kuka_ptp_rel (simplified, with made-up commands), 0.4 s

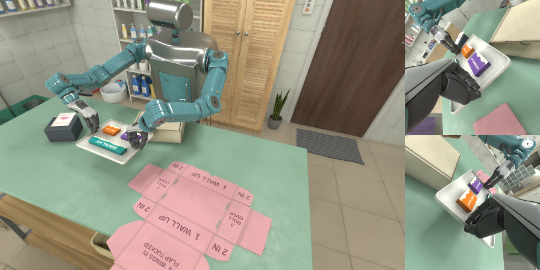R joints 84 18 -39 57 81 -91 -63, 650 -128 887, 8 5 -100, 0 100 5, 0, tips 15 40 124, 21 52 125, 4 53 126. L joints 83 15 -36 56 77 -92 -63, 651 116 887, 9 -3 -100, 0 100 -3, 0, tips 15 -38 124, 21 -51 125, 5 -51 125. Torso joints 179. Base. Camera 1129 595 1465, -72 -30 -63, -41 91 3

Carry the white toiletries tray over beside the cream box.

R: PTP_REL {A1 0.02, A2 -0.03, A3 -0.02, A4 -0.06, A5 -0.01, A6 0.01, A7 -0.02}
R: GRIP(0.1)
L: PTP_REL {A1 0.01, A2 0.00, A3 0.01, A4 -0.06, A5 0.01, A6 0.00, A7 -0.05}
L: GRIP(0.5)
SET_base({forward 10.7, left -31.6, turn_left -0.07})
